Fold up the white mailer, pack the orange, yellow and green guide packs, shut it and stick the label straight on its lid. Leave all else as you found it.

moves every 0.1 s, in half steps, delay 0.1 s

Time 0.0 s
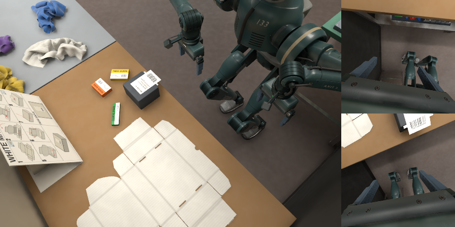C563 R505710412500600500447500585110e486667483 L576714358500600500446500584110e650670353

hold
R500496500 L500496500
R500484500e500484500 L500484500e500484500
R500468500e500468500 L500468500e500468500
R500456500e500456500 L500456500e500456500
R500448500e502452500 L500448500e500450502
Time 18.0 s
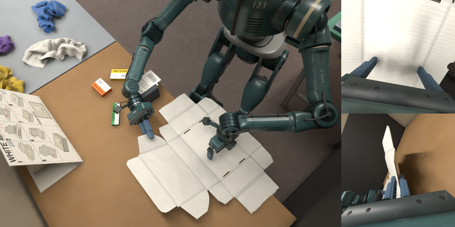C563 R468730339541524412432572488010e463715460 L534753338498600498577502564109e610701346

R541466530470482539500e492510533 L502512502505500495500
R544470535463484544500e499520538 L502514502
R546472537459486545500
R548478537457486545500
R548484537459486545500
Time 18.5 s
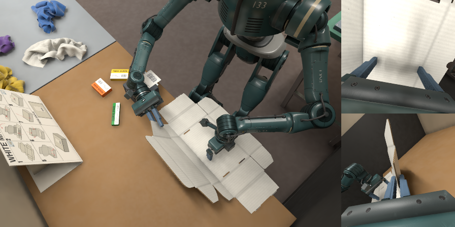C563 R478721347547515413416538461010e462719469 L534753338501600501577499563109e608701346

R546490535463488544500
R541496532469492537500
R517502509490494512500
R485506483513498484500
R464512465531500465500e483474462
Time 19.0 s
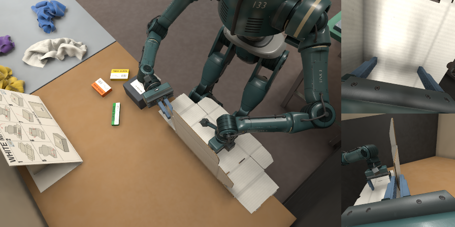C563 R488718355551506414414498448010e467726476 L534753338501600500577499563109e608701346

R454516461537500456510e482468456
R453520459539502452500
R454524461541504453515
R454532461541512457500
R452540461538520462511
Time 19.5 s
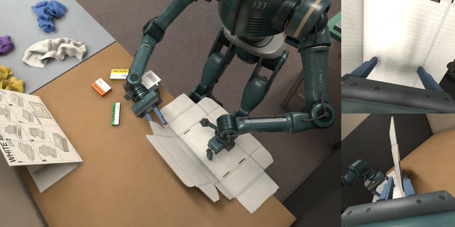C563 R477722346554513417422545456029e464719464 L534753338500600500577499563109e608701346

R456544465534524468500
R461540470529524475500
R475526481519518483500
R490512490
hold
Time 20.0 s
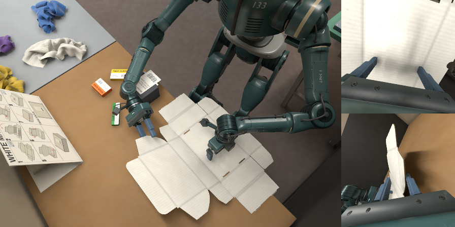C563 R467731338544524413433573486040e464715457 L534753338500600500577499563109e608701346

hold
hold
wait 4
L507488495
L515466483505500497493
L531456451504500501500
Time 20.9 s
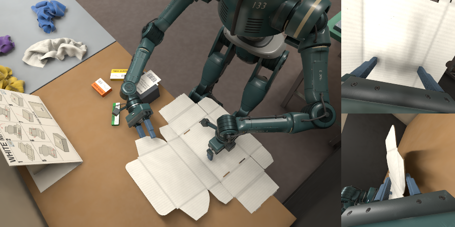C563 R466732338543524413433574487040e464715457 L535750336502600502577498563109e609700346

R500500500 L550466426506500503485
L562480406505498505500
L566490398505498507491e542472496
L568492395505498507500
L568496397503500507494
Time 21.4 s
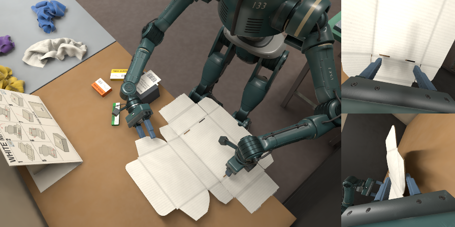C563 R466732338543524413433573487040e464715457 L549745315498600506577498564085e617694344

L560508405503500507500
L551524420501500506500
L536538448
R504496503500498502494 L519544473
R516482511490488510500 L508540489
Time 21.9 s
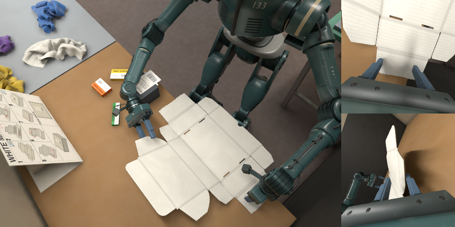C563 R467732338543524413433573487040e464715457 L562750295493599508577500564079e619692344

R531466522476480520486 L503530496500500500500
R541458532466476530500e497514528 L500516500
R546460535462478540490
R546468537459480543500
R548472537458482541483
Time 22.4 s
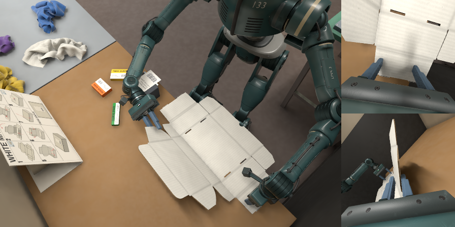C563 R476723345553515416422548459016e463717463 L562754294493599508577500564079e618694344

R550480540460482541500
R554484540459480543500
R557494543461480544500
R561502546463478546500e506518532
R561512546465478548500e503512529
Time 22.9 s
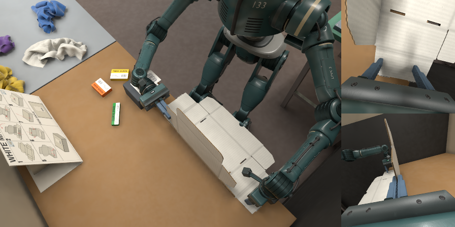C563 R489718357562507422422497437002e466724471 L562754294493599508577500564079e618694344

R559520544469478549500
R556526539472478552500
R553532534474478552500
R549540531476478554500
R546546529480478555500
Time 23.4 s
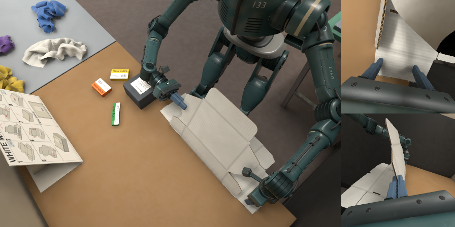C563 R503722368572515432448446433002e467727478 L562754294493599508577500564079e618694344

R540550524484480556500
R535552519485482556500
R530552516490484553500
R524546511496488542500
R508526499507496507500
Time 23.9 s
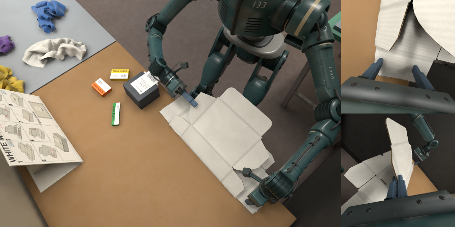C563 R512731375569538438491420441002e465726481 L562754294493599507577501564079e618694344

R490502488518506471500
R478484478524514446500e510508492
R467474469528520438500
R458468462530524436500
R451468456534526439500
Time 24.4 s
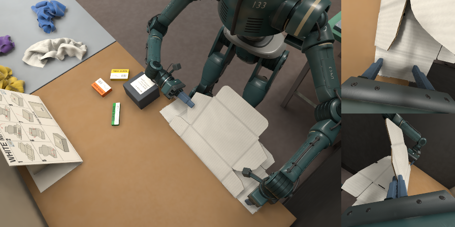C563 R507726372573521435461435435002e467727481 L562754294493599508577500564079e618694344

R450474454537524442500
R446480451541524443500
R443486447545522443500
R441492446547520444500e483478468
R443498447544516449500e482472464
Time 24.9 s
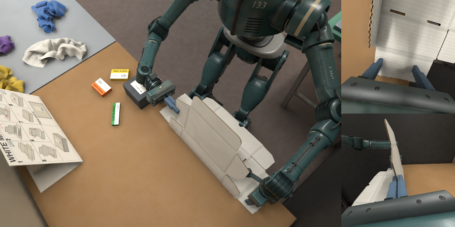C563 R494718360566506426427488433002e468727475 L562754294493599508577500564079e618694344

R448504452540508459517
R461510460537500474500
R471512472534494492527
R483510485535490511500
R485508495539488521500
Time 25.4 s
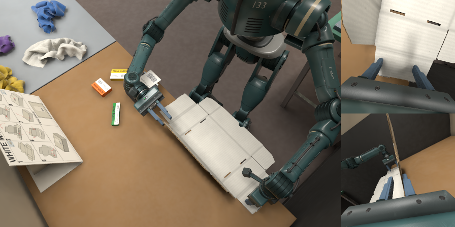C563 R483720351567520429426527438034e462716463 L562754294493599508577500564079e618694344

R473496513534490523500
R458484531527492519500
R452476540521492516500
R457476537516494513500
R474486522509496508500
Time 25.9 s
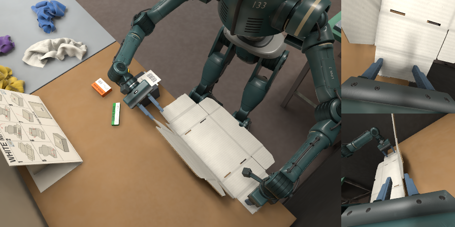C563 R474716358567545441426529439034e455704462 L562754294493599508577500564079e618694344

R491496506
hold
hold
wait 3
R503502496
hold
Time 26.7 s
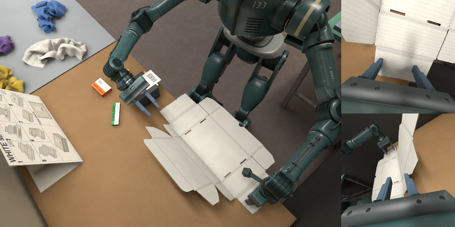C563 R472715360567548443426529439034e453701463 L562754294493599508577500564079e618694344

hold
hold
R530504516507500518500 L494490509502496498500
R563506532515500537500e476472528 L487466518504486499486
R587506547521498551500e474454522 L479450525509468498500
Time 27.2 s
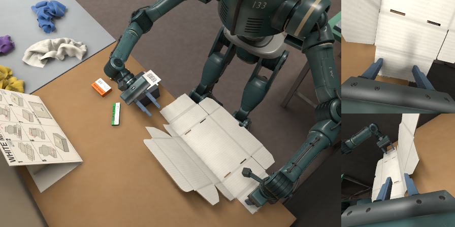C563 R474716360564552444425527439034e452701464 L562753294494599508576499565079e618694344

R594510550522498555500 L476452528513452496478
R601518547522498555500 L472464529515442495500
R604526542523500553508 L474472528518440493484
R602540531519500548500 L472476529518442493500
R600552521516498544510 L472478529517442495485
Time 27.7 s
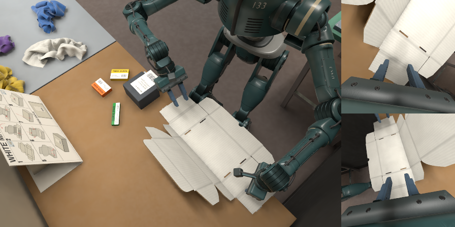C563 R499719372531585458419500441039e449689460 L556742301492598516542488590044e616692343

R597562512515498537500 L469482533515440495500e498496498
R597566506514500535507 L467484537516440493486e498500500
R595566501510502534500 L462490540518440493500e494506501
R598564500506500534500 L457500545517440495479
R601560494496500534500 L452508550515440495500
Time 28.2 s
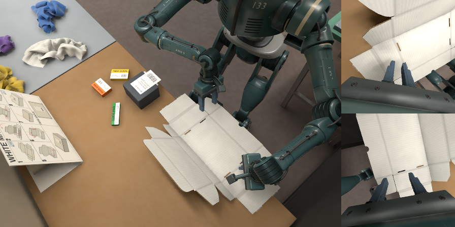C563 R528736375495595470424477440056e471689431 L547738312485596526484472595014e614693344

R596556487486500532500 L452518552516442493500
R579554478483500527500 L453538546515446495500
R554556473484500519500 L462556538513456496500
R523554474490500510500 L477562524509472498500
R502546478e519512497 L490556510
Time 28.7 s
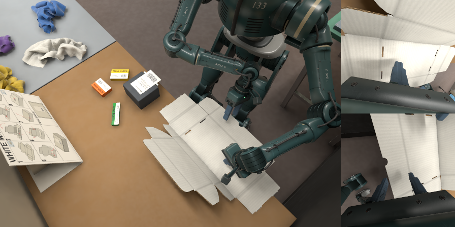C563 R547750371473588461432454444056e492693420 L536745323477593529445464575000e613699346

R494528489 L498542502
L500526500
L500514500
R500500498500500500500
hold
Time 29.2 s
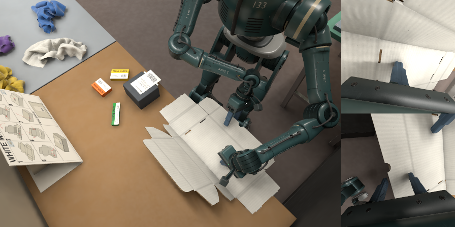C563 R547756368472587459432452444056e495694420 L535753324476593529441462571000e613703347

hold
hold
hold
R498500500
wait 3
R495496495 L500514500
R489490492 L500516500
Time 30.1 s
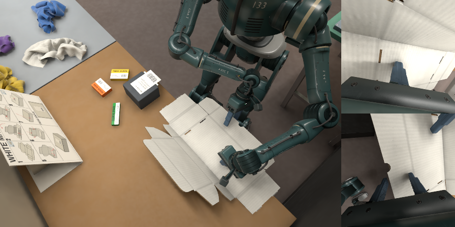C563 R547756368472587459433451444056e494694420 L535753324476593529441462571000e613703347

R489480492502500498500 L500518500
R493472495503500496500 L500520500
R495466495505500495500
R493466493508500491500
R488466488510500488500
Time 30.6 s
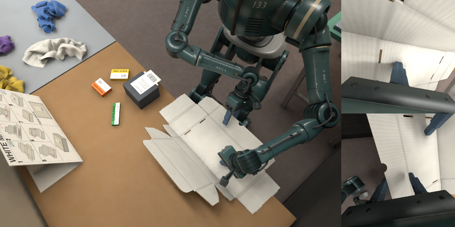C563 R545750367474588461432454443057e492692420 L534753324475593529441462571000e612703347

R483464485511500484500
R477464480513500482500
R472468474514502480500
R467476469513502482500
R460484466508502487500
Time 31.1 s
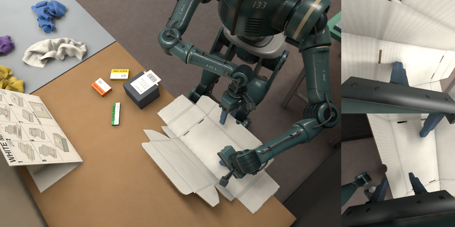C563 R541742364487595472426472438057e486689422 L534753324475593528441462571000e612703347

R456492463505502493500
R454498463505502495500
R456506463
R456512463500502498500
R458520466
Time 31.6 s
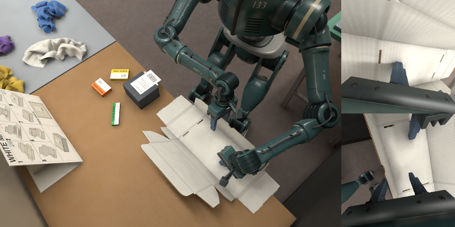C563 R532739356495597478424482437057e483688423 L534753324474592528441462571000e612703347

R461528468
R468534476
R477532483e502502498
R494508499
R514480515
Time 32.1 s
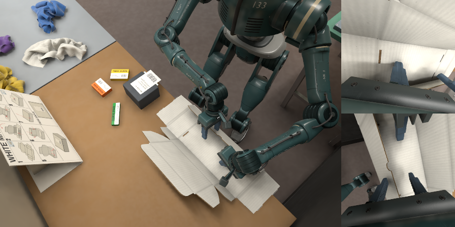C563 R524744350496598478424483438056e483689423 L534753324474593528441462571000e612703347

R522448533
R524428547502504500492
R516434558503524493500
R506454564505546485487
R496478564506558481500
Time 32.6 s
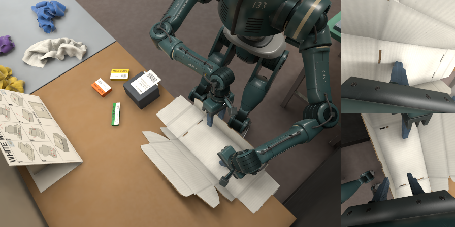C563 R529731360497598479419485443049e479684425 L534753324474592528441462571000e612703347

R491496559506562479491
R487506557506564479500
R488506555506562479492e464528538
R488506555506562479500
R488506555506562479491
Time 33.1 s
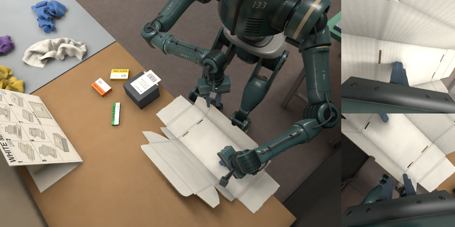C563 R526729377505598482400505499024e467692436 L534753324474592528441462571000e612703347

R486506552506562479500
R486506552506562479485
R488506555506562479500
R488506553506560479500
R489504547506556481500
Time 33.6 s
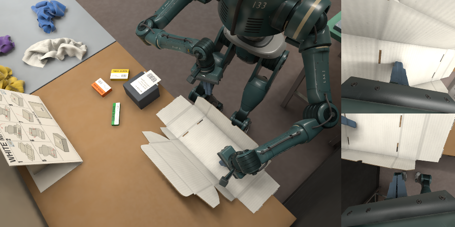C563 R523730390513597481415521549000e462700446 L534753324475592528441462571000e612703347

R491504539505548485500
R494504523504528491500
hold
hold
hold
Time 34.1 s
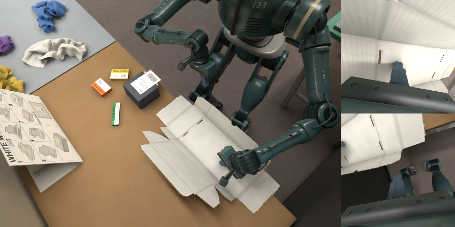C563 R521730399518596479439528574000e458705456 L534753324475592528441462571000e612703347

hold
R489526492500496500500
R482554487500492500500
R487576483500492500500
R500580480
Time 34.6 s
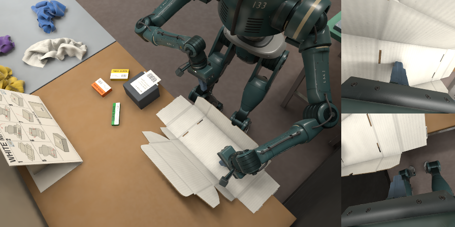C563 R519738397519596479436528572000e458707458 L534753324475592528441462571000e612703347

R498574475e511520506
R489558472
R472526466
R460494462
R458478454
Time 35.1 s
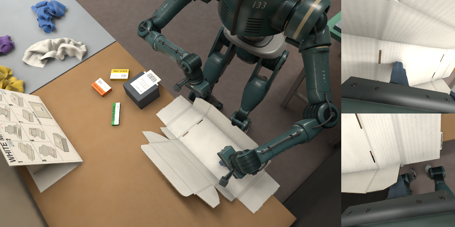C563 R516751390519596480435528571000e460712460 L534753324475592528441462572000e612703347

R466476445
R481476436
R494478432
R512486433
R526492438
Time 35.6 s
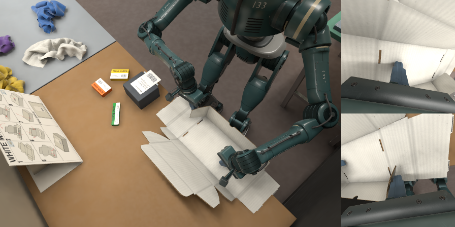C563 R510745375519596480435528571000e462707451 L534753324475592528441462572000e612703347

R540498446502500498500
R551504457503500496500
R554510471503498496500
R552514485
R543516496
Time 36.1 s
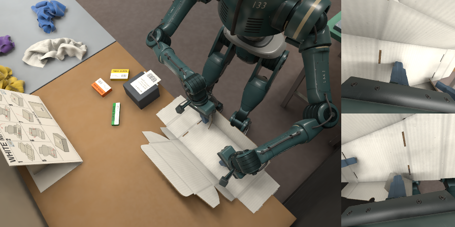C563 R522746364521596482435527571000e472705438 L534753324475592528441462572000e612703347

R533512498e512502490
R506488491
R475458481
R453430481
R441418487498502500500
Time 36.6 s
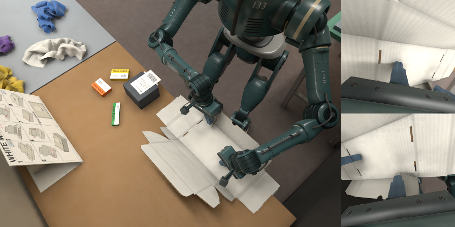C563 R523742362521596482435527571000e475704435 L534753324475592528441462572000e612703347

R423436490493506507500
R402464490486510512500
R388492487481512515500
R381508486479514516500
R381518486478516518500e458500553
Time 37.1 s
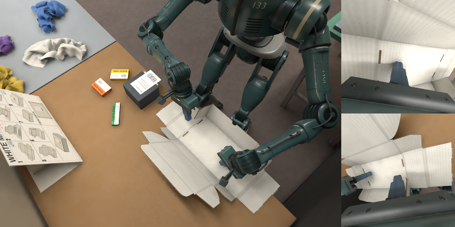C563 R499730359511595470438530572000e465697440 L534753324475592528441462572000e612703347

R383520486478516518500
R391526484481514517500
R404534478483512513500
R434550470488508510500
R467560467
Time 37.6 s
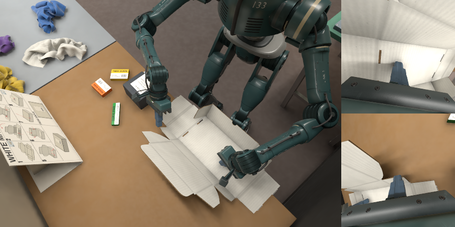C563 R471737355493588453443535574000e457699452 L534753324475593528441462572000e612703347

R500556480
R517540497502498498500
R535514521507496497500
R544492537513494494500e490492508
R558488539516492493500
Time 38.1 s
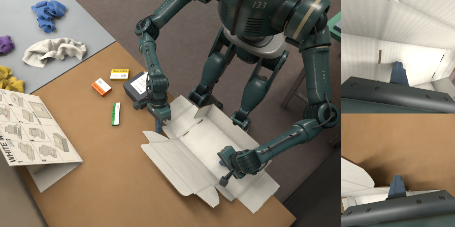C563 R473745354494589454442534574000e460703451 L534753324475593528441462572000e612703347

R566492529515492495500
R573490510510494500500
R576488494505496505500
R571492481505496505500
R565498467505496505500
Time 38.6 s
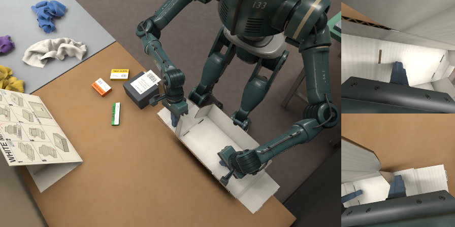C563 R493742358496593463438527574000e463701445 L534753324475593528441462572000e612703347

R553506455506498503500
R542514447506498503500
R525520444506498503500
R510522445
R500522455502500500500
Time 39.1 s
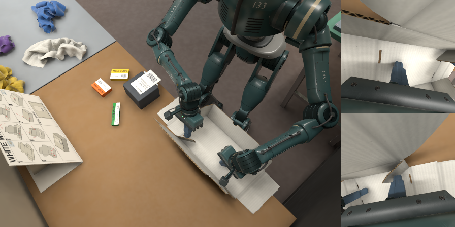C563 R502745346494594467436522574000e474700433 L534753324475593528441462572000e612703347

R498518467502500500500
R506496491
R516470515e485488505
R517446532e472482511
R516432535e472478511
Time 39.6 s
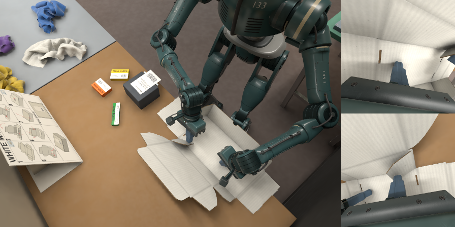C563 R504741344493594467436521574000e477697430 L534753324475593528441462572000e612703347

R510430532
R505434525
R501460514
hold
hold
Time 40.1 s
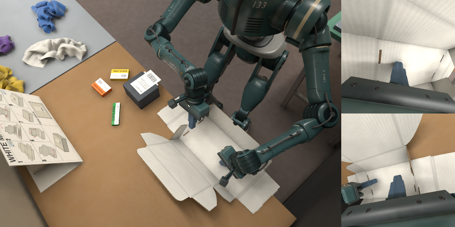C563 R506728350494594467436521574000e473693431 L534753324475593528441462572000e612703347

hold
hold
hold
hold
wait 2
R496498534
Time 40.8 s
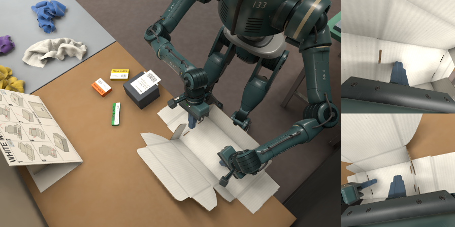C563 R506728350494594468436521574000e473692431 L534753324475593528441462572000e612703347

R491494572
R486490599
R486490607500500500500
R483496613496500497500e440516582
R480508610493500493520
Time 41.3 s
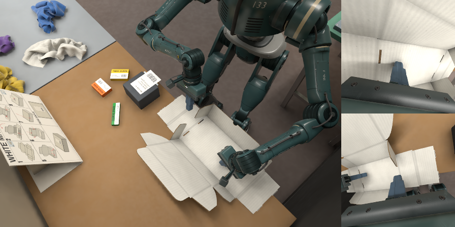C563 R503726371493594466436522574000e463696443 L534753324475593528441462572000e612703347

R478524596488500486500
R479536580483500483534
R480542561479500480500
R481544549477498480532
R482546543479498480500
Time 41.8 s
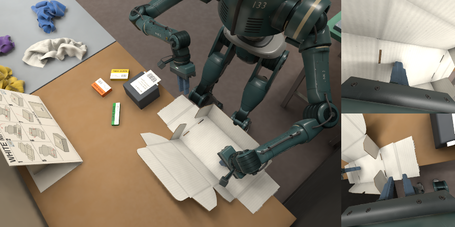C563 R498733393507588453440542569029e451704473 L534753324475593528441462572000e612703347

R482548539479500480529
R487556528479500482500
R491562515481500484500
R502564490488500488500
R509560471493500493489e514526490
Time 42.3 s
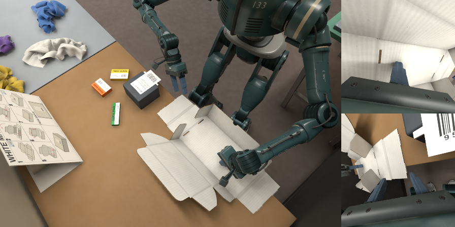C563 R495747401520576438448562559063e452708502 L534753324475593528441462572000e612703347

R513542464
R511518472500500500481
R505490483
R502470490500500500481
R504458491
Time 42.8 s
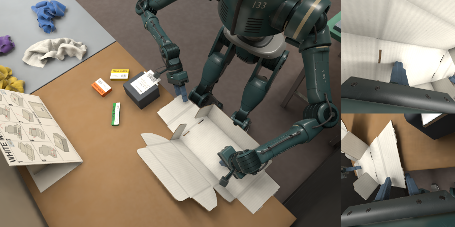C563 R497753395521574436450564558035e454713498 L534753324475593528441462572000e612703347

R508454491500500500470
R508454487
R511460486
R506468489
R503474493
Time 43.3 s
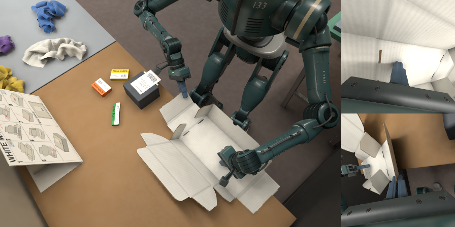C563 R499741392522574436450565557003e453711493 L534753324475592529441462571000e612703347

R503484494
R503490496504500503500
R512482490514500511500
R524464480526500523500
R535454466537498531500
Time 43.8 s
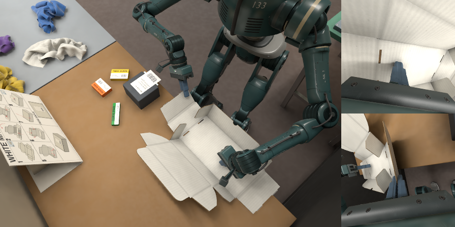C563 R501736390517579441446558562002e452710486 L534753324475593528441462572000e612703347

R543454457542498536500
R548462448544498537500e554430319
R553470445544498539500e568402332
R550482448542498536500e572392363
R540492459531498528500e565404404
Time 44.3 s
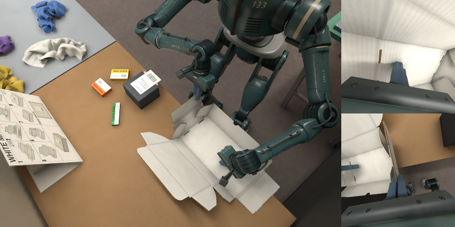C563 R512725378486596476435509575003e462694442 L534753324475593529442462572000e612703347

R510504492504498503500e501452486
R478514522476498477500e433508567
R459524543458498462500e399554628
R457530547453498459515e410578658
R462532540458498462500
